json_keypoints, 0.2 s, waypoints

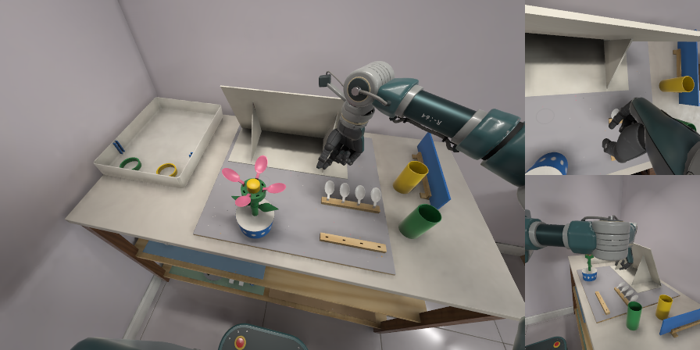R 538 -69 149, -48 41 -78, 59 -50 -63, 10, tips 15 29 124, 15 64 125, 7 44 74, -10 40 66, -21 39 60. Base. Camera 129 12 578, 62 13 -78, 21 -98 0
{"arm": {"points": [596.2, -117.2, 242.5, 529.3, -61.0, 158.9, 547.0, -76.1, 140.0], "thumb": [15.2, 29.0, 124.1], "index": [15.3, 64.3, 125.4], "middle": [6.5, 43.6, 74.3], "ring": [-10.1, 40.2, 65.9], "little": [-21.1, 39.2, 59.7]}, "base": [0.0, 0.0, 0.000]}

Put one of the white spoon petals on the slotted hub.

{"arm": {"points": [615.8, -114.5, 225.0, 539.9, -77.5, 138.5, 560.8, -87.5, 120.8], "thumb": [15.2, 28.3, 124.2], "index": [15.2, 64.4, 125.4], "middle": [6.4, 42.9, 73.8], "ring": [-10.1, 40.3, 65.2], "little": [-20.8, 39.2, 59.8]}}
